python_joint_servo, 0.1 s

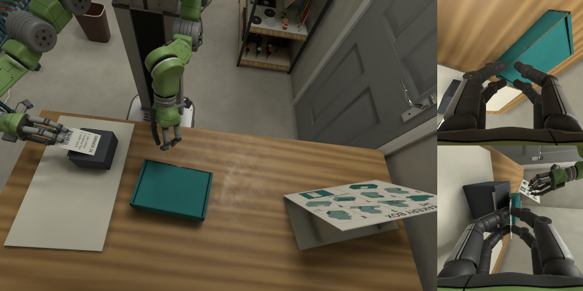R joints 25 5 60 18 126 -142 -50, 524 -161 939, 4 96 -26, 1 26 96, 0, tips 19 -4 146, 18 6 146, -18 7 146, -18 -4 146. L joints -4 -32 86 68 41 -123 -94, 522 169 971, 38 0 -93, 71 64 29, 11, tips 18 14 147, 18 -14 147, -18 -14 146, -18 14 146. Torso joints 705. Base. Camera 843 268 1637, -44 10 -89, -6 99 13
right.servo_j([0.442, 0.083, 1.041, 0.309, 2.197, -2.475, -0.864])
right.gripper.move(0.000)
right.move_thumb(0.019, -0.004, 0.146)
right.move_index(0.018, 0.006, 0.146)
right.move_middle(-0.018, 0.007, 0.146)
right.move_ring(-0.018, -0.004, 0.146)
left.servo_j([-0.078, -0.566, 1.493, 1.188, 0.714, -2.140, -1.639])
left.gripper.move(0.011)
left.move_thumb(0.018, 0.014, 0.147)
left.move_index(0.018, -0.014, 0.147)
left.move_middle(-0.018, -0.014, 0.146)
left.move_ring(-0.018, 0.014, 0.146)
torso.move(0.705)
base.move(0.000, 0.000, 0.000)

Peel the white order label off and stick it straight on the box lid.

right.servo_j([0.441, 0.055, 1.130, 0.297, 2.244, -2.510, -0.787])
right.move_thumb(0.019, 0.011, 0.138)
right.move_index(0.018, -0.019, 0.132)
right.move_middle(-0.018, -0.015, 0.134)
right.move_ring(-0.018, 0.019, 0.133)
left.move_thumb(0.018, 0.014, 0.146)
left.move_index(0.018, -0.014, 0.146)
